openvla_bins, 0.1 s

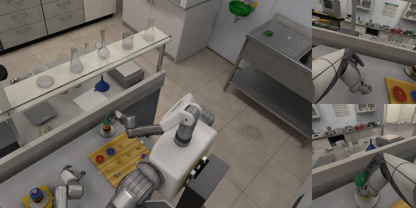R -330 115 1752, -75 48 45, -8 -75 66, 34, tips 13 14 134, 17 81 136, 7 48 72, -11 45 64. L -465 381 1506, 16 -1 99, 92 35 -15, 45, tips 12 -9 134, 16 -93 136, 7 -47 81, -11 -43 72. Camera 1523, 13 -66 -74

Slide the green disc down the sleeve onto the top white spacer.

128 129 129 128 128 128 48 129 128 128 128 128 128 128 128 128 128 128 128 128 128 128 128 128 128 109 128 128 128 128 128 128 128 128 128 128 128 128
